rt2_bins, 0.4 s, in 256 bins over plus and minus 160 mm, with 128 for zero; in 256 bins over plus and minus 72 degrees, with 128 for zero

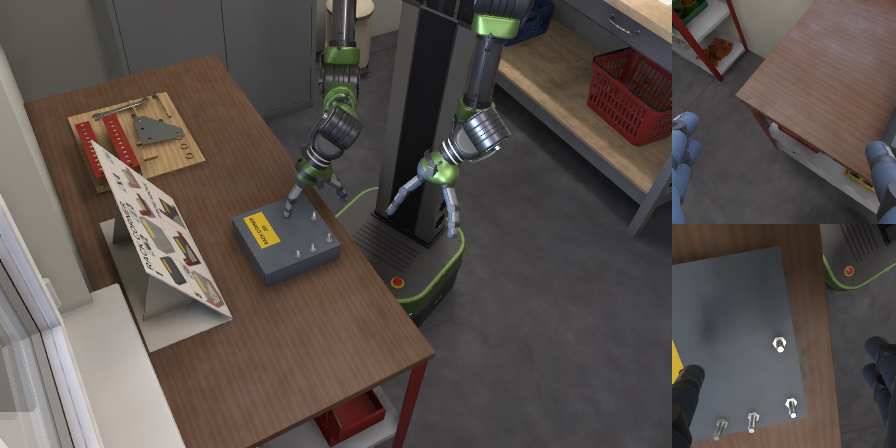R 549 70 113, -10 0 -100, -89 46 8, 126, tips 0 -74 146, 12 71 147, -12 71 147. L 511 338 214, 62 16 -77, 12 -99 -11, 126, tips 0 75 145, 12 -74 147, -12 -74 147. Base. Camera 1387 736 1229, -54 -39 -74, -62 78 4

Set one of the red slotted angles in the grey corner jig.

0 137 111 134 130 121 128 46 128 139 128 128 116 128 128 115 128 128 128 128 128 128 128 0 128 128 128 128 128 128 128 128 128 128 128 128
